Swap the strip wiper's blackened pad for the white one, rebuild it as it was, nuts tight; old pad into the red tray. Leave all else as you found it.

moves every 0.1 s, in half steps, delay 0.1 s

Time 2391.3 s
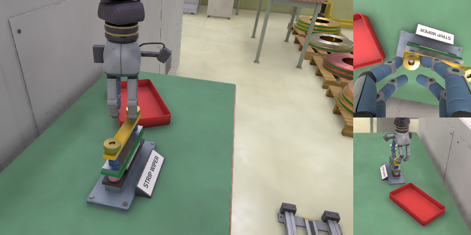C533 R479576376500600500501500400031t519476647i518523647m482516644r482483644e535458323

R506500515498612500500m500510502r500491502
R510500515498612500500r500494501
R512500513500612498500m500503501
R513500511498612498500m500502500
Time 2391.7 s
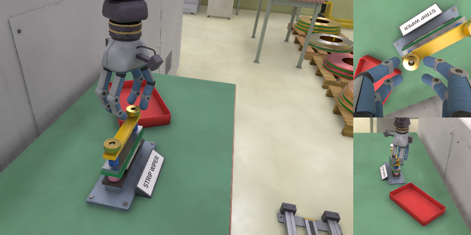C533 R481576379500600500423500436040t519472647i518528647m482527646r482473646e536458325

R515502506498612500500
R517500504500612500500
R516500502500610500500
R516500500500610500500
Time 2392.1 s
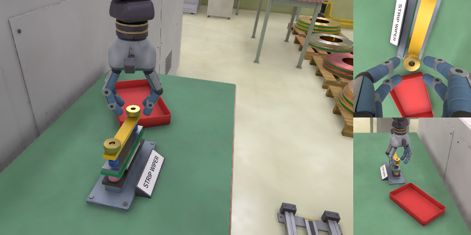C533 R484576380500600500400500508040t519472647i518528647m482528646r482472646e537458326

R515500494498612500500
R515500490498612500500
R513500488498612500500
R509500489500604500500
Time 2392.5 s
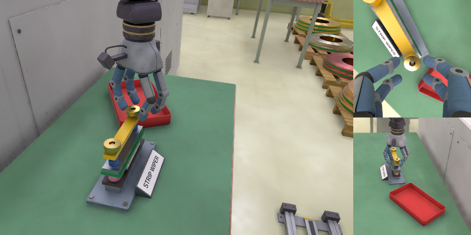C533 R486576379500600500428500569040t519472647i518528647m482528646r482472646e539457325

R505500491500568498500
R504500496500528498500
hold
R500500500
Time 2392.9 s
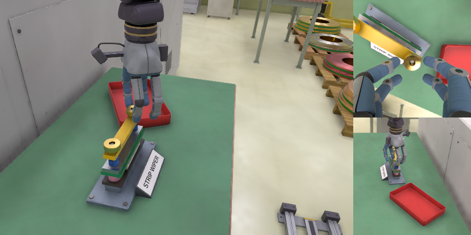C533 R488576377500600500461500592040t519472647i518528647m482528646r482472646e540456324

Rt500503500i500498500m500499500r500501500
Rt500506500i500495500m500495500r500505500
Rm500492500r500508500
Rt500506500i500495500m500496500r500504500
Rt500505500i500495500m500495500r500504500
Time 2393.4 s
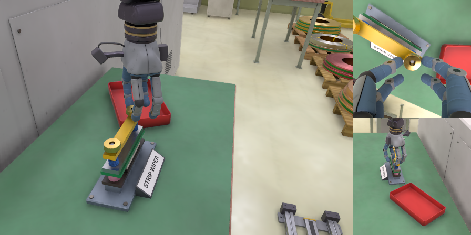C533 R487576377500600500461500592030t519478647i518523647m482522646r482478646e540456324

Rt500502500i500498500m500499500r500501500
Rt500505498i500493498m500493498r500506498
Rt500509496i500487495m500488496r500512496
Rt500512495i500483493m500484494r500516494
R500500502500490500500i500483494m500489496r500512496
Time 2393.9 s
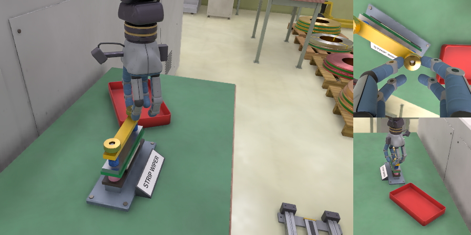C533 R487576377500600500461500592025t519480646i518521646m482514644r482486644e540456324

R498500504500478500500t500512496i500483494m500493498r500508498
R497498506500458502500r500503500
R495498507500440502500
R491498509500416500500t499510497i500486496m500500501r500499500
